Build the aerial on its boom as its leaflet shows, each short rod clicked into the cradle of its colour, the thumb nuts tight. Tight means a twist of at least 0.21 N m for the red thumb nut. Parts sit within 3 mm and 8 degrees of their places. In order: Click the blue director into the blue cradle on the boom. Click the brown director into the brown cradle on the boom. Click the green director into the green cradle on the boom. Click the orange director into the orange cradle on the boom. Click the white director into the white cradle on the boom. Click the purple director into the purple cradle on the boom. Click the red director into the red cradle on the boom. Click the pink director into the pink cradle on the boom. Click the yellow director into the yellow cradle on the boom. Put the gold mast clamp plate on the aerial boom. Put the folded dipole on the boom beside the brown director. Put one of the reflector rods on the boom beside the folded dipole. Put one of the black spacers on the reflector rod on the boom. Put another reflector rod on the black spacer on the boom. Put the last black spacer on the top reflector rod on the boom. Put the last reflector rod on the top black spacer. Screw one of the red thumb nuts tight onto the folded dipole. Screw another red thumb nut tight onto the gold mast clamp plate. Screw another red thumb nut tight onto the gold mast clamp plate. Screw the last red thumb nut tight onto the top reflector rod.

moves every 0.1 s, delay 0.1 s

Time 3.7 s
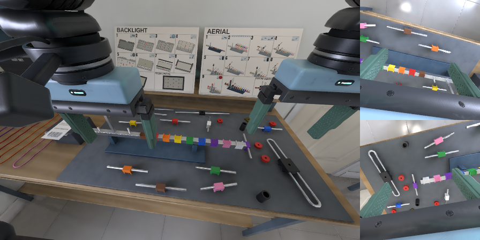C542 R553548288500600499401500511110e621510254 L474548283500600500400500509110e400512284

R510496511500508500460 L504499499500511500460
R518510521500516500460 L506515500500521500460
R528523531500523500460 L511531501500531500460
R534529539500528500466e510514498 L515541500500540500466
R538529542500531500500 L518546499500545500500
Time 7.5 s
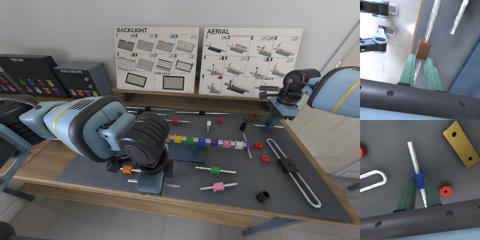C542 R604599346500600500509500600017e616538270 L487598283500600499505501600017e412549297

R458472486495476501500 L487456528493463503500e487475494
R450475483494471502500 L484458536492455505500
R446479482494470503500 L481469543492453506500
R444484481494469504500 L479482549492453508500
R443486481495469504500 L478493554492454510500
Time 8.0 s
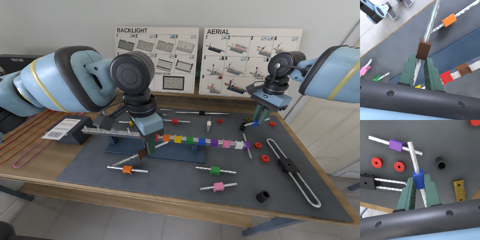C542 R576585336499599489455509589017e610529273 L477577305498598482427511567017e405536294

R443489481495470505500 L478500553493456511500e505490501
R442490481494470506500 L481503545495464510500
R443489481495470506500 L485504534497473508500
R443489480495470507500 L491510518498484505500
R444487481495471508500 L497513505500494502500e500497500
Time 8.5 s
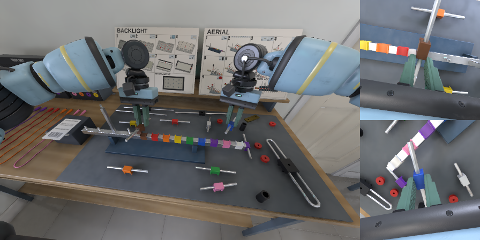C542 R544579326498598478413509548017e597527280 L468579326497596471401501513017e408535295

R449487483495474507500 L499509499500499501500
R457487485496477507500 L500502499
R469491489497483506500 L500501500500500500500
R481494494498490503500e487498502
R492498498500496501500e493497501
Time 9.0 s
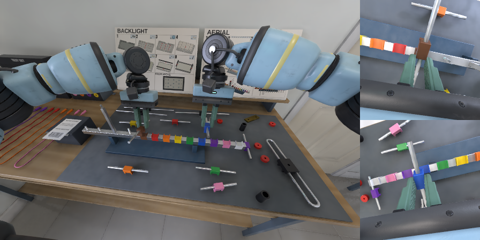C542 R523573319497596471401501513017e584527284 L467581326497596471401500511017e408534295

Re498497500
R500499500500500501500
hold
hold
hold
L498506500500501499500
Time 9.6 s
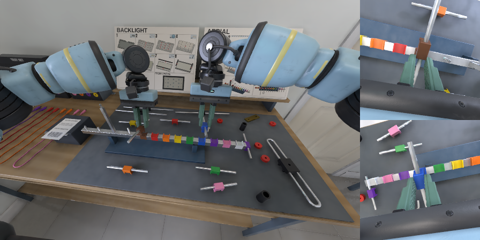C542 R523573318496596471401500512017e584526284 L467581325497596471401500511017e408534295

L497511500500502499500
L497511500
L499507500
L499505498501500500500
L498504497504500500500
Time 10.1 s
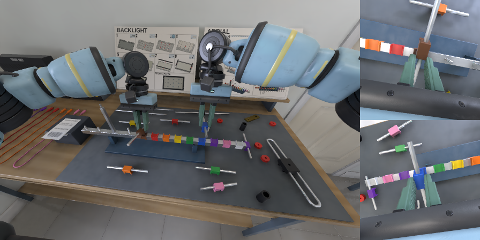C542 R523573318496596471401500512017e584526284 L467584325497596471401501513017e407536295

L498502496513500499500
L497503495521500498500e475493487
L497508497519500498500e480495489
L498514499511500499500
L498520500504500500500
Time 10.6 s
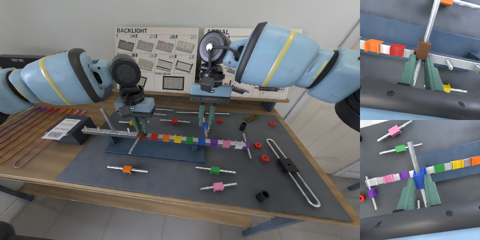C542 R523573319496596471401500512017e584526285 L467586324501600496401501514017e398534291

L497524501
L497522501
L497515501
L497507501
L497499501500500500500
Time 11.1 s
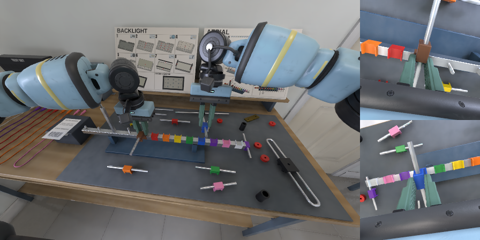C542 R523573319496596471401500512017e583526285 L467588324501600500401501514017e397535291

L498497500
hold
hold
hold
L500500500500500500500
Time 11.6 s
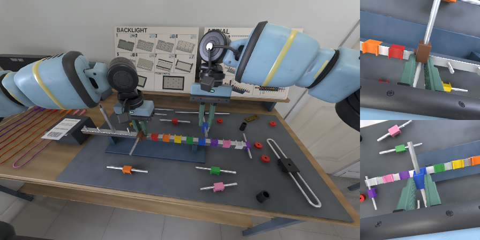C542 R523573318496596471401500512017e583526284 L467587323501600500401501514017e397535290

hold
hold
hold
L499500500500500500510
hold
L500500500
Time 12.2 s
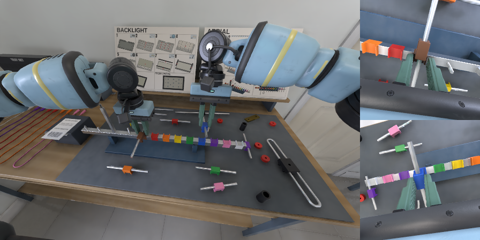C542 R523573318496596471401500512017e584526284 L467587323502600500401502514027e397535290

hold
hold
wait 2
L499496500
L498492500500500501473
L499492501
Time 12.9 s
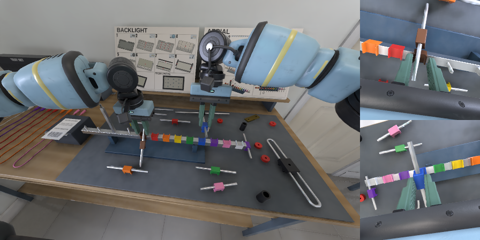C542 R523573318496596471401500512017e584526284 L466586323501600500401501514027e397534290

hold
L500500500
hold
hold
L500501500
L500502500
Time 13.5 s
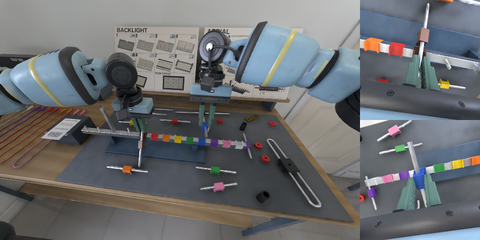C542 R523573318496596471401500512017e584526284 L466585324501600500401501513007e397534290

L500503500
L500506500
L500511500
L499515500
L499517500
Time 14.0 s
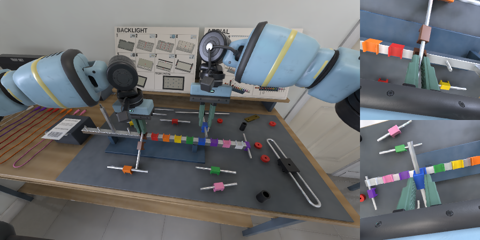C542 R523573318496596471401500512017e584526284 L466587324501600500401501514007e397535290

L499515500
L499514500
L499504499
L499493499
L499489499
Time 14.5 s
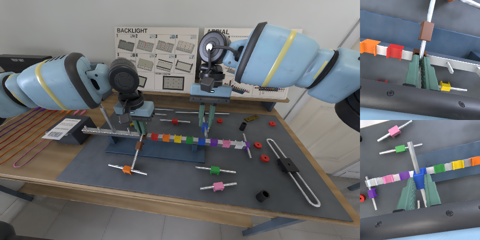C542 R523573318496596471401500512017e584526284 L466588324500600500401500514007e397535290

hold
hold
hold
hold
hold
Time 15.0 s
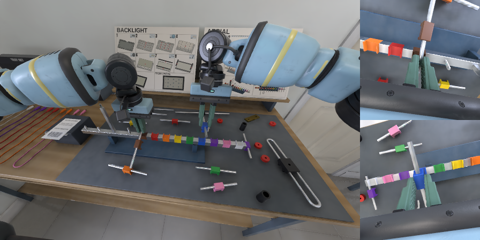C542 R523573318496596471401500512017e584526284 L466585323501600500401501514007e397535290

L501500500
L501502500
L500507500
L500512500e500502501
L500516500
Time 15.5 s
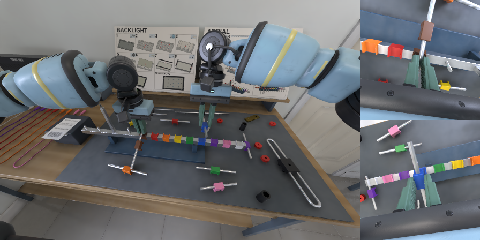C542 R523573318496596471401500512017e584526284 L466588323501600500401501513007e397535290

L500516500
L500518501
L500516500
L500504500
L500492500
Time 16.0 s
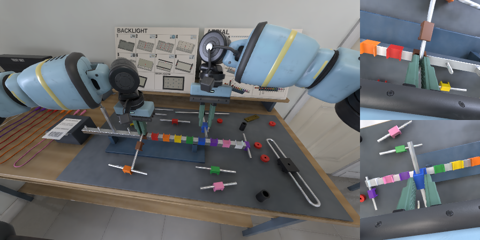C542 R523573319496596471401500512017e584526285 L466588324500600500401500513007e397535291

L500489500
L500492499
hold
hold
L500500501
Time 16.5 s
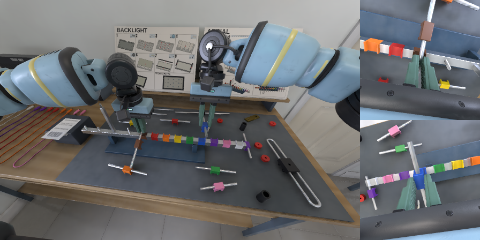C542 R523573318496596471401500512017e584526284 L466585323501600500401501514007e397534290

hold
L500496499500499500500
L499489498
L494489489498494499500
L488497474496487498500e482497488
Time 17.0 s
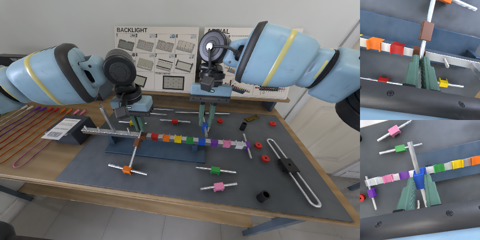C542 R523573318496596471401500512017e583526284 L465581321501600499400501509007e395533289

L479507462493480498500e470502480
L469513454491473497500e460510471
L459516456489470497500e453514461
L449515466488469498500e454514454
L443517480487469500500e460515453
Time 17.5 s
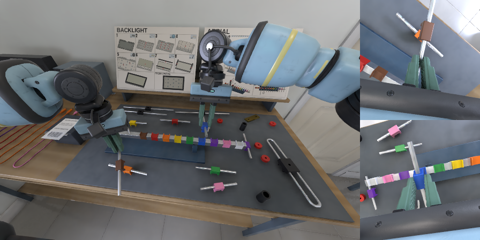C542 R523573318496596471401500512017e584526284 L450587302509599487406504466007e379536276

L442520497486469501500
L446522508487472501500
L454521514489476502500
L468518512492483502500
L484516506496491502500
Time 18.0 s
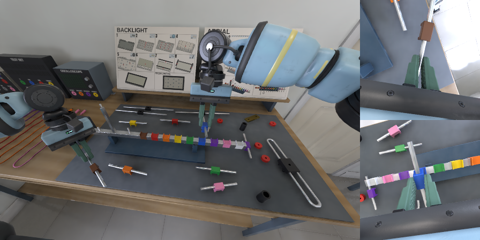C542 R523573318496596471401500512017e584526284 L422598302519594472436490424007e365544257

L495514501499497501500
L499513500
L500511500500500500500
L500507500
L500504500500500500510
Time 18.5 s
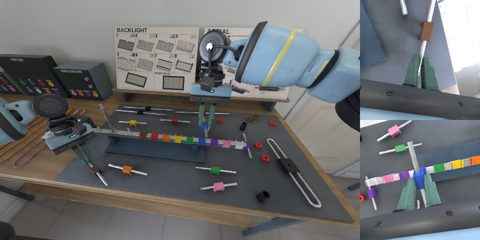C542 R523573318496596471401500512017e584526284 L419605303519594470440487421007e364546257

hold
hold
hold
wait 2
L499494502
L498485505
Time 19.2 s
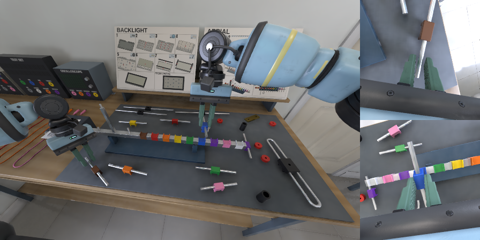C542 R523573318496596471401500512017e584526284 L419605303519594470440487421017e364546257

L496479506
L496477507
L497482506e501493502
L498492502e501493502
Le500496500
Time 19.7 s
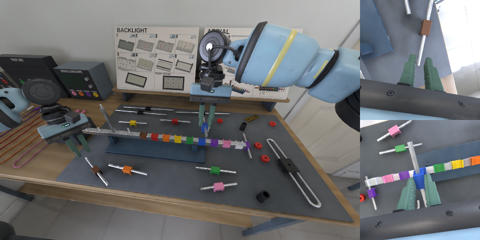C542 R523573318496596471401500512017e584526284 L417595306519594471440488421017e365544258

hold
hold
R501493502 L499493502501500501513
R501489504 L500487502502500502500
R500501503 L509489493507500504500
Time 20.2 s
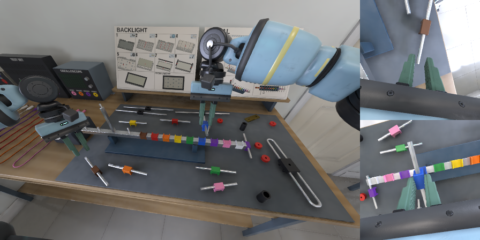C542 R523571319496596471401500512017e583525284 L417593306518594472440488421026e365542258

R500517500 L519495483513501508500
R500525497 L524501477517501511500
R500523496 L525507476518501511500
R500515497 L518511483513500507500
L508512492506500503500
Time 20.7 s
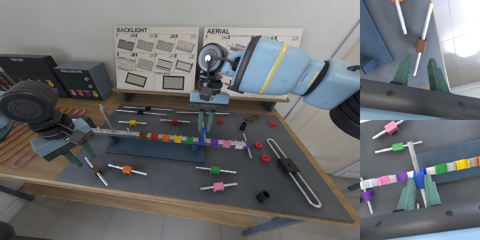C542 R523580318496596471401500512017e584529285 L428593297502600497440499420030e363541255

L502508498
hold
hold
hold
R499506501 L500509500
R498512501 L500517500
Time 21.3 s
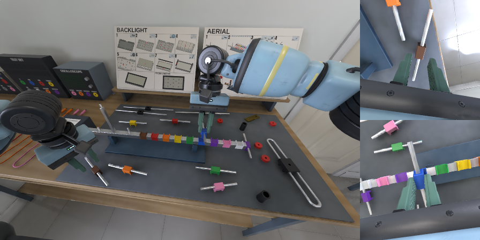C542 R523580318496596471401500512017e585530285 L429596296500600500440500420030e363542255

R499512500 L500520500
R500508500501499500500 L500518500
R500504498502500500500 L500512500
R499502496505500499500 L500505500500499500470
R499501495513500498500e512488494
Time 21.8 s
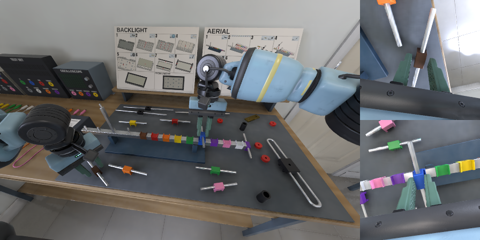C542 R522585318497596473401500511017e586532285 L429605295500600500440500420027e363545255

R500502495520500498500e518484491
R500506497518500498500e514490493
R500511499511500499500e506496497
R500514500504500499500
R500517500501500500500 L500498500
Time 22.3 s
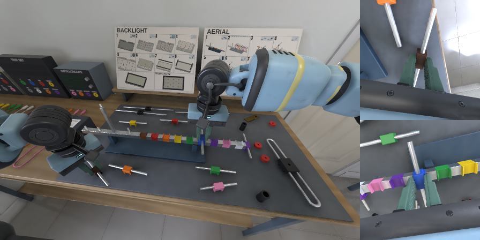C542 R522587317500600500401500511017e591527282 L429605296500600500441500420017e363545256

R500518500 L500492500
R500516500 L500486502
R500508500 L500484502
R500500500 L500484502
R500498500 L500490501
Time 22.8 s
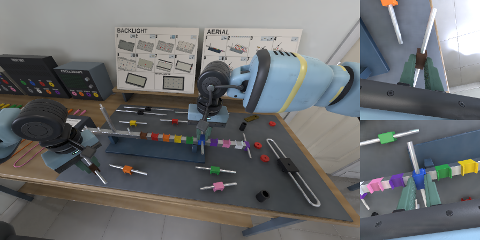C542 R522587317500600501401500511017e592527282 L429599295500600500441500420017e363543255

hold
hold
hold
R500500500500500500500
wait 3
R500500500500500500512 L500492500500501500500
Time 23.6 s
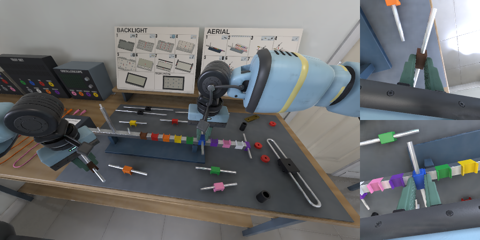C542 R522587317500600501401500511017e592527282 L429597296500600500441500420017e363543255

L503483499500502500500
L514473498498508501500
R500499500 L526466497495515501500
R501491500499500500500 L536462498494521500500
R501482498499503500500 L541462499493524499500
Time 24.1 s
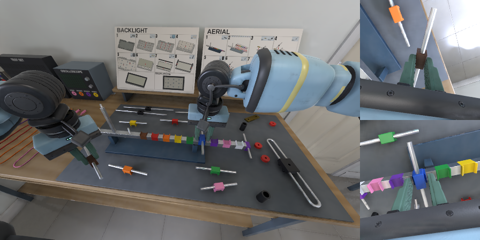C542 R522587317500600501401500511029e592527282 L437584295499600496428496431017e367539261

R504479491500514500500 L544467505492525499500e539477541
R508481484500525500500 L546474514492526498500e544479540
R513486477499536500500 L544487527492526497500
R515493473499543500500e519486486 L539501538493525496500
R513505475499546500500e518490487 L527512546493525495500
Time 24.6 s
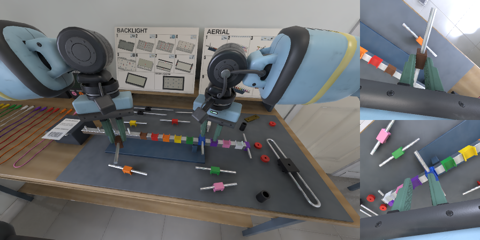C542 R527577307500600500420500560029e598519276 L462571306497598480403493478017e394530287

R511514478500546500500e514494490 L515517549493524495500
R509523482500546500500e511498493 L507518544494520496500e528505515
R507527486499545501500e508501496 L503517534496515497500e521501510
R506527488499541501500 L500515519499508498500e509505505
R505524491500535500500 L499515506500503499500e501506502
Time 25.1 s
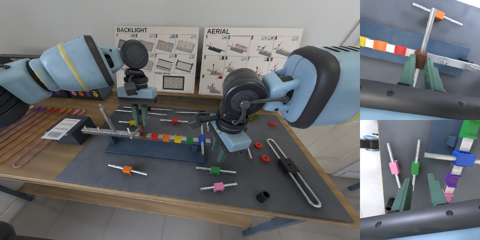C542 R532588298500600500484500599029e603517273 L467579325496596471401500511017e408533295

R502520494500523500500 L498510500
R501515497500511500500
R500509499
hold
R500500500
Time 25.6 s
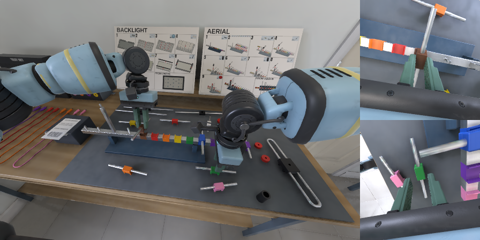C542 R533596296500600500513500599029e604519273 L467582325496596471401500512017e408534295

hold
R500501500 L500501500
R501508500500501500500 L500504500
R501516500 L500507500
R501519500500501500500 L500508500
R501518500 L500507500501499500500
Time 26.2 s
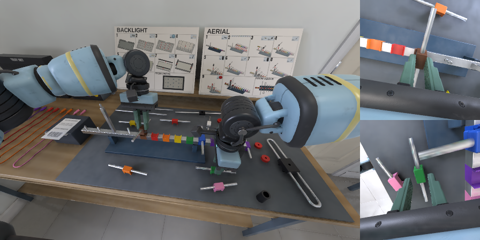C542 R533600296500600500514500599029e604521274 L467584325496596471401500512017e408535295

R500512499 L500504498502499500500
R500505500500500500471 L499501496504500499500
R500501500 L499500495513501498500
L499502495520500498500
L499506496517500498500
